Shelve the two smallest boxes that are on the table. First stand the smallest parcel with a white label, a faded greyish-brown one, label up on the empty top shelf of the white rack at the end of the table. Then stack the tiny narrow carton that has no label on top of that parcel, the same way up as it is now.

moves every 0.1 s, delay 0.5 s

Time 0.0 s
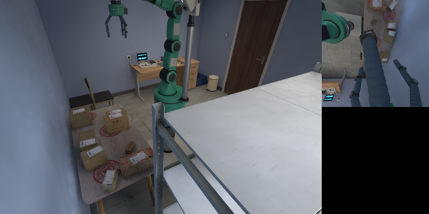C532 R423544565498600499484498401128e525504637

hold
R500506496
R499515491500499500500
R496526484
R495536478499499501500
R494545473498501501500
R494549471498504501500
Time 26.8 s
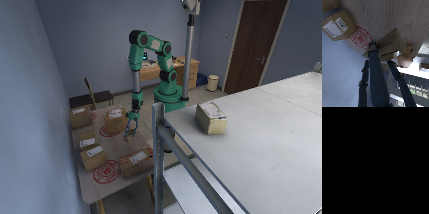C532 R428735520472584453542555572070e458548567

hold
hold
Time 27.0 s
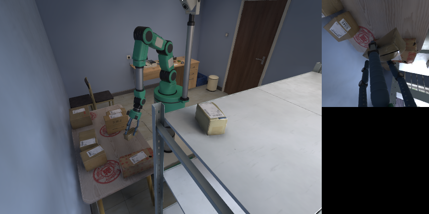C532 R431729518468584455549555568070e466542568

hold
R503490497500499500500
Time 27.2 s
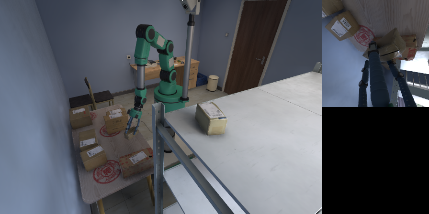C532 R432726517468584456550555567070e470539569

R505478492500498500500
R506465486500497500500
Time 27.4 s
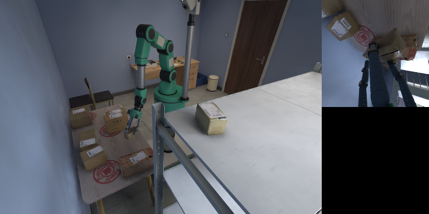C532 R432726516468584456550555567070e471539569

R505458482500497500500
R503452479500497500500
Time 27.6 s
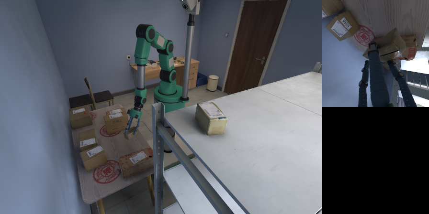C532 R432726516468584456550555567070e471539569

R502449477500497500500
R500448475501497499500
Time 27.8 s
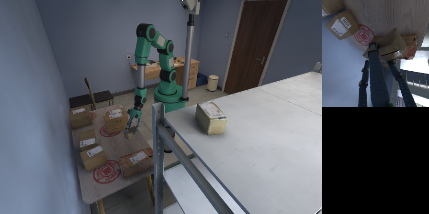C532 R432724515468584456550555568070e472538570

R500448473501497499500
R500448472500497500500
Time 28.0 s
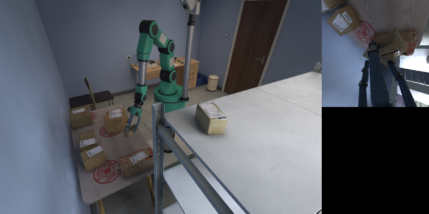C532 R434716512469584455548555569070e476533574

R500449472500497500500
R502449472500497500500
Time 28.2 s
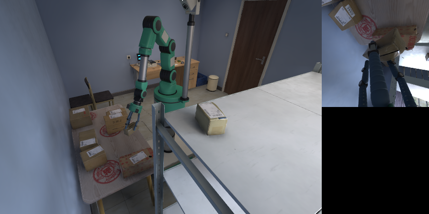C532 R434705508469583454546555569070e482526580

R503450471500497500500
R504450470500497500500
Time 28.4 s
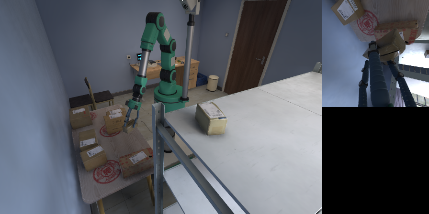C532 R434694502471584454545554571070e487521586

R505451469500497499500
R506451469499496499500
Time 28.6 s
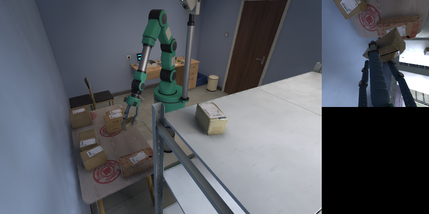C532 R434683496472584453543555572070e492517592

R507451469499496500500
R508451469500496500500
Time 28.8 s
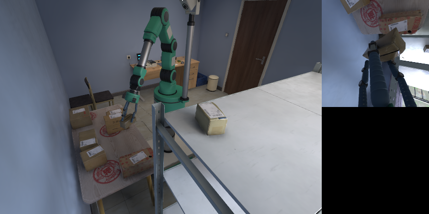C532 R435672491473584453542554573070e496514596

R509452469500496500500
R511453469500496500500
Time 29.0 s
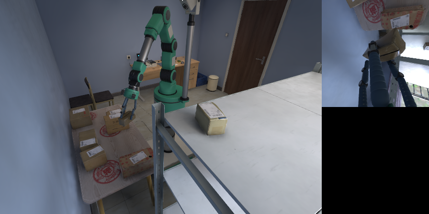C532 R435662484474584453540554574070e499511600

R512454469499496500500
R514454468499496499500
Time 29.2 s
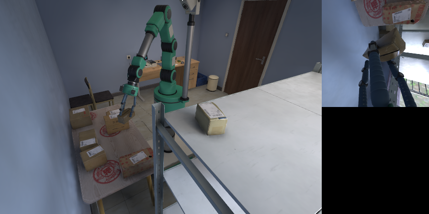C532 R437651478475584451538554575070e501510602

R515455468500495499500
R517455468500495500500
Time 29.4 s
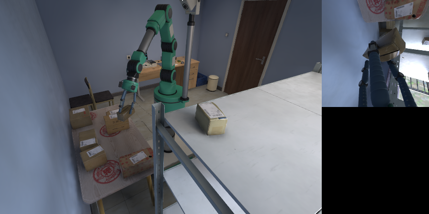C532 R439641471476584451536554576070e502509603

R519457467499495500500
R520456467499494500500
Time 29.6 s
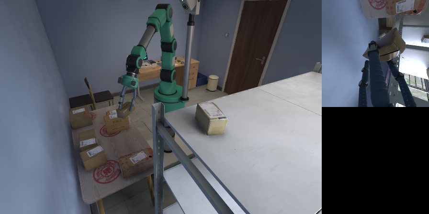C532 R441631464477584451534554577070e503508604

R522458468499494499500
R524460468499494499500
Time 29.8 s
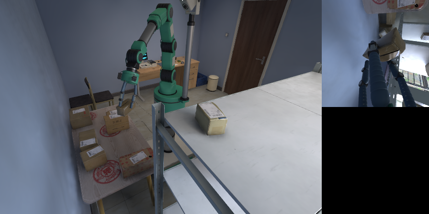C532 R444621458479584450532554578070e504507603

R527461468500494500500
R529461468499494500500
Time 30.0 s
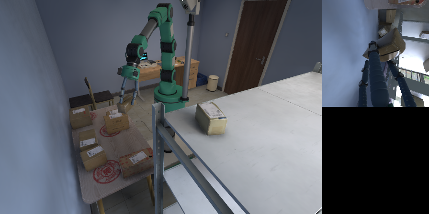C532 R448612451481584449529554579070e504507601

R531464468499493500500
R533465469499493500500
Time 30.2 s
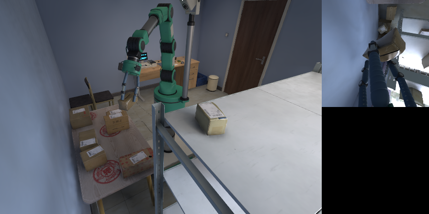C532 R452602444483584448525554580070e505507599

R535467469499493499500
R539470469499493499500
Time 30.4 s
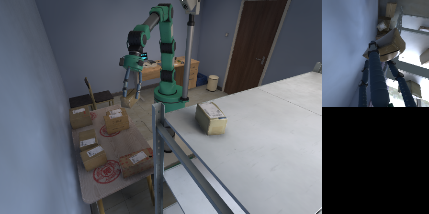C532 R458594437486584448522554581070e505508596

R540471470500493500500
R543474472500493500500
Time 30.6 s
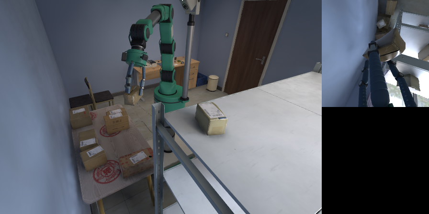C532 R464586430488584447519554582070e505508593

R546477472499492499500
R547481474499492499500
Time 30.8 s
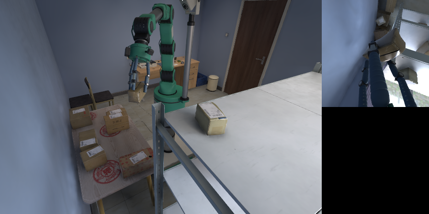C532 R472578423490584447514554583070e506509589

R549483475499492499500
R552487477499492499500
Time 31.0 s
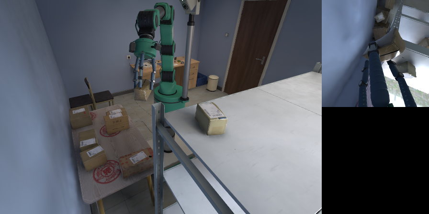C532 R480572417493584446510554583070e507511584

R553492479499492500500
R553496481499493500500
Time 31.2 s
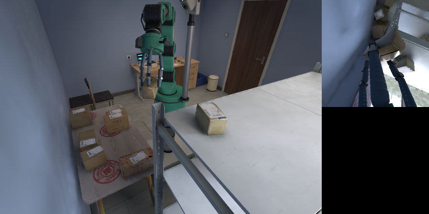C532 R490567411496584447506554584070e508512578

R555500483499493499500
R555505486499492499500
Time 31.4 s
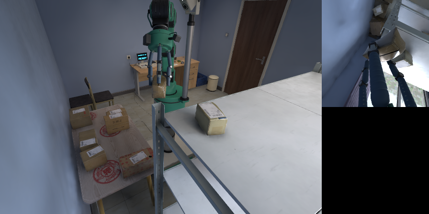C532 R500562405499584446501554584070e510514573

R554509489499492499500
R551513492499494499500
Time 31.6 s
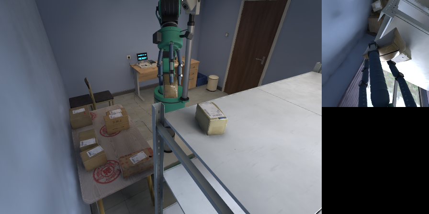C532 R511560400502584446496554584070e513517568

R544515494500495499500
R533513498500496500500
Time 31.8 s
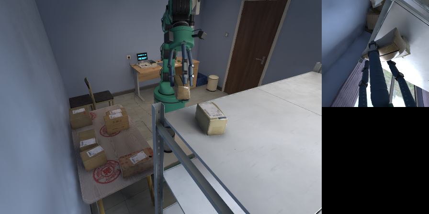C532 R523560396504584446492554584070e516519563

R522510499499497500500
R511505500499498499500
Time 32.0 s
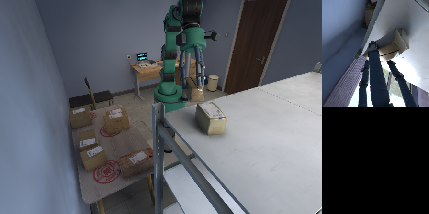C532 R535561394508584446487554583070e519521560

hold
R499500500
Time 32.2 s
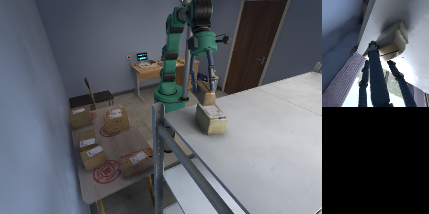C532 R545564392510584447484554582070e523523557

R500500501
hold
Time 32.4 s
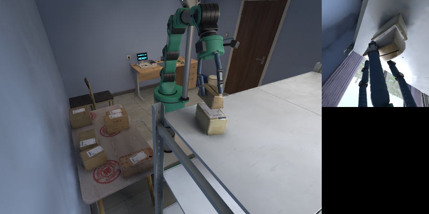C532 R552567391511584447482554582070e525524556

hold
hold
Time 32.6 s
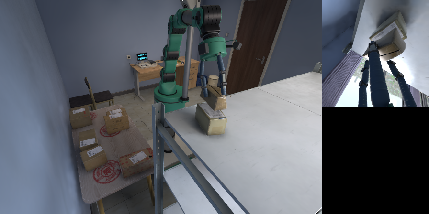C532 R554568391512584446481555581070e526524556

hold
hold
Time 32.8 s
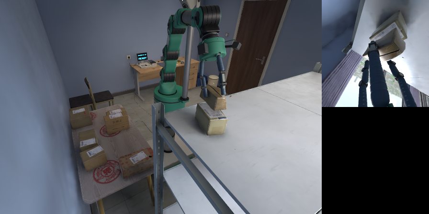C532 R553568391512584447481555581070e526524556

R500507500e500508499
R500514500e500507499
R500518499
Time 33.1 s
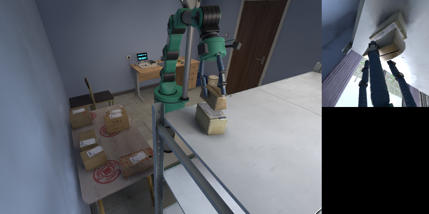C532 R553568392512584447481555581070e526523556

R500513500500500500500
R500511501
R500508500
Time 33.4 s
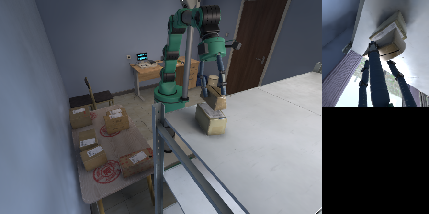C532 R553568392512584447481555581070e526523556

R500505500
hold
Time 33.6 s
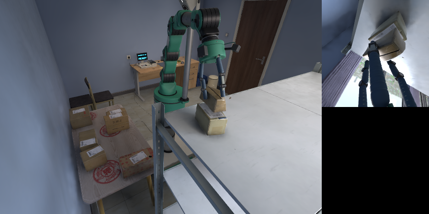C532 R553572392512584447481555582070e526526556

hold
hold
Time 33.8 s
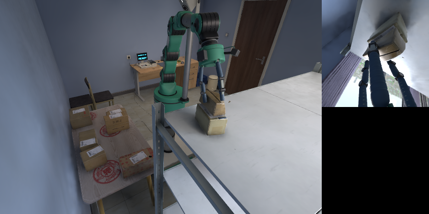C532 R553575391512584447481555582070e526525557

R500501500500500500532
hold
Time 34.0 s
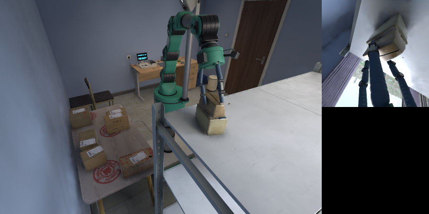C532 R553577391512584447481555582070e526525557

hold
hold
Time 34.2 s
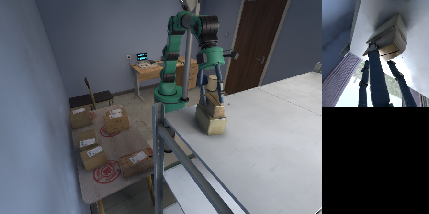C532 R553577391512584447481555582070e526525557

hold
hold
R500495502
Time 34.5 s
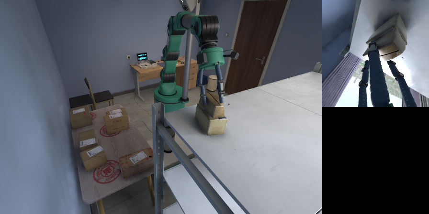C532 R553577391512584447481555582070e526525557

R499489504
R498479508
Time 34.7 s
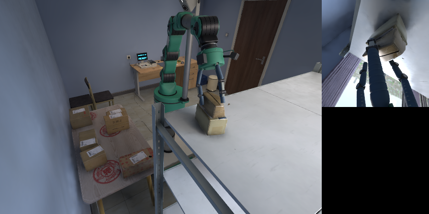C532 R553577391512584447481555582100e526525557

R497472511
R494466513500500500513
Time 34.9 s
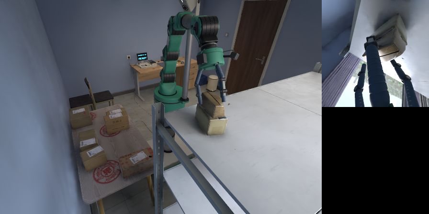C532 R553577391512584447481555582102e526525557

R490461515
R485461513500500500524
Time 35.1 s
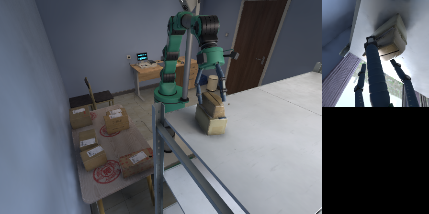C532 R553576392512584447481555582102e526525557

R481467509
R479476505501500500509
